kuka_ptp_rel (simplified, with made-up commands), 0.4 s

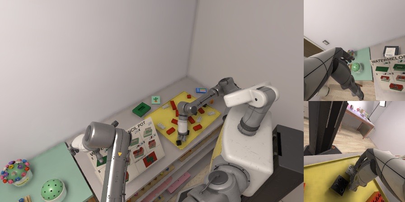R joints 11 69 -43 135 83 -59 -55, 333 -249 811, 0 0 -100, -26 96 0, 13, tips 16 29 122, 18 71 123, 7 47 78, -11 43 69. L joints 62 70 -29 124 71 -98 59, 606 296 1238, 0 0 -100, -100 0 0, 104, tips 9 10 133, 25 -112 135, 6 -113 135, -11 -113 131. Torso joints 762. Base. Camera 198 563 1913, 31 -67 -68, -91 -41 -1

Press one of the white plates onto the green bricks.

R: PTP_REL {A1 0.66, A2 1.27, A3 1.04, A4 1.43, A5 1.47, A6 -0.32, A7 0.97}
R: GRIP(0.0)
R: SET_thumb({thumb_x 1.0, thumb_y 4.2, thumb_z -1.0})
R: SET_index({index_x 0.8, index_y -3.3, index_z -0.6})
R: SET_middle({middle_x 0.0, middle_y 0.1, middle_z -4.1})
R: SET_ring({ring_x 0.0, ring_y 0.1, ring_z -2.7})
